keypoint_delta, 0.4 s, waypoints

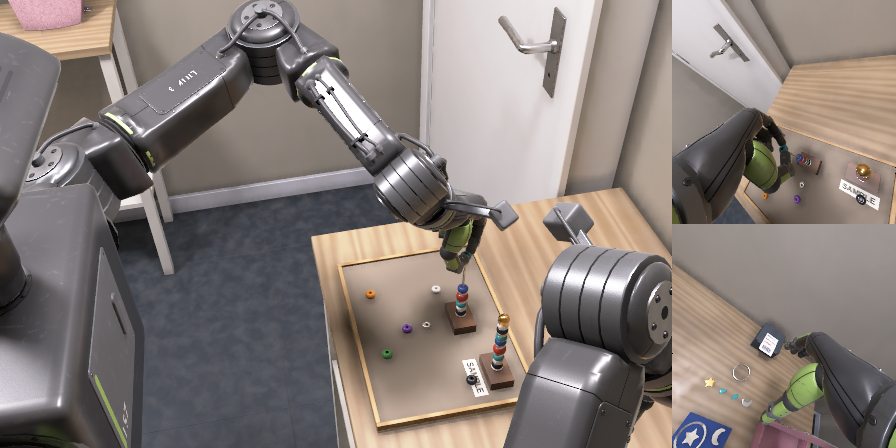R 249 548 338, 0 100 0, 99 0 17, 96, tips 15 -12 123, 21 106 124, 4 106 125, -13 107 122, -28 104 102. L 134 717 703, 8 100 -5, -51 0 -86, 2, tips 18 -34 106, 19 -57 108, 6 -45 64, -10 -42 58, -22 -41 52. Base. Camera 853, -4 67 74, 100 5 0

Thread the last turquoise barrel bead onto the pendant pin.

R500500500501500500501500500 L500514500502500504498500496t499498499i501505498m500500500r499499499l500501500 B500500500
